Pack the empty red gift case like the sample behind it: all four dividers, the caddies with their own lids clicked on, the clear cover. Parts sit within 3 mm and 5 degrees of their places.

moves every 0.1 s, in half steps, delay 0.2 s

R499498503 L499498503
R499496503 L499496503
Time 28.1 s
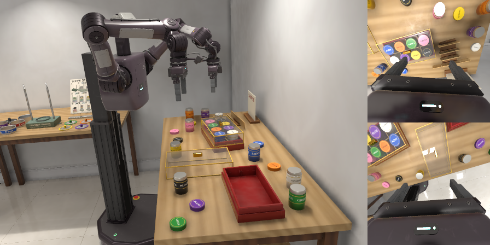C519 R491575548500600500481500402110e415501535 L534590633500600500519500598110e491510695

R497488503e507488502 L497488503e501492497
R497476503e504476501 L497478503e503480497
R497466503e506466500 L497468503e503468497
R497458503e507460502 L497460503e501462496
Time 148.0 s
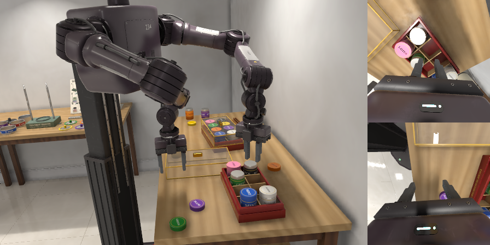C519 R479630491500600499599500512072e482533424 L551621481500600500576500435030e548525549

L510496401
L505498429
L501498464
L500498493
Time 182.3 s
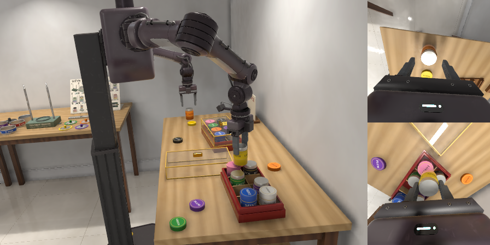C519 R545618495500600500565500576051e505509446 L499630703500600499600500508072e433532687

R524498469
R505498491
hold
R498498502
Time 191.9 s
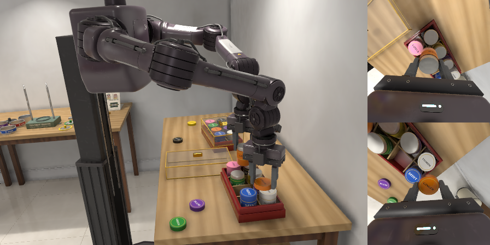C519 R547620438501600500581500441053e489521410 L543615486500600500581500441051e528518558

B498486477
B500495490
hold
L502498505498500501500
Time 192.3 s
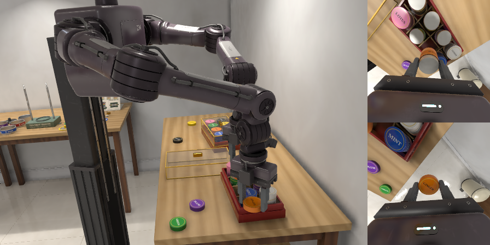C519 R536620418501600500575500434053e473521393 L537615466500600500575500433051e528518536

hold
L494498496
hold
hold
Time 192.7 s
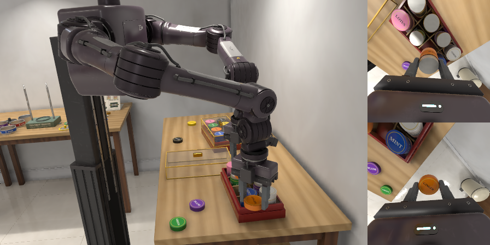C519 R537620419500600500575500434053e473521393 L538615467499600499575500434051e529518536

hold
hold
hold
L501522506500498500500
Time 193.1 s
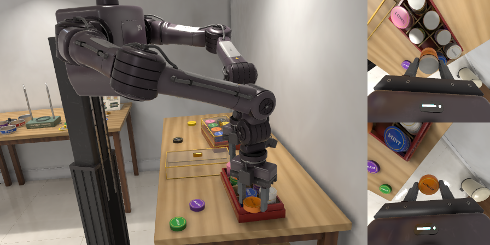C519 R536620418501600500575500434053e473521393 L537615466500600500575500433051e529518535

L503546507
L503558507499498498500
L502560505499498498500
L501560506
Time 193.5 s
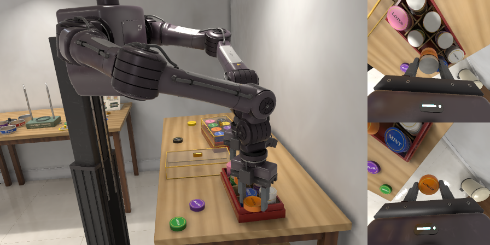C519 R536620419501600500575500434053e473521393 L538622467500600500575500434051e528521534

L500556504
L497544503
L497528503
L498514501
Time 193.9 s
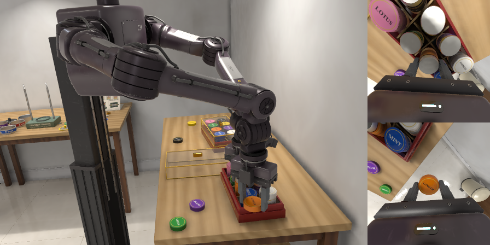C519 R536620419501600500575500434053e473521393 L539635468500600500576500435051e525529532

L499506503500500500513
hold
hold
hold
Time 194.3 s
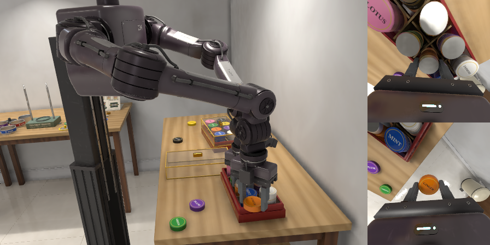C519 R536620419501600500575500434053e473521393 L539638468500600500576500435051e524531531

hold
hold
L499492503
L498462505
R499498507 L493434514500502500508
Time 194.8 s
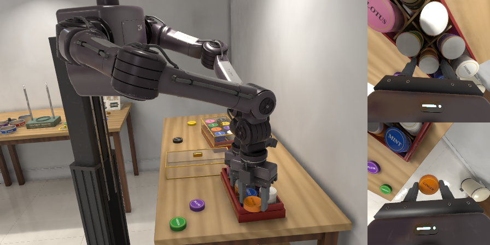C519 R536620419501600500575500434053e473521393 L539638468500600500576500435064e524531531

R499498533 L479442553500508500500e530462559
R502498565 L461470596500516500500e532470593
R503496592498498501500 L454490619500520500500
R506498609 L453500623500522500500
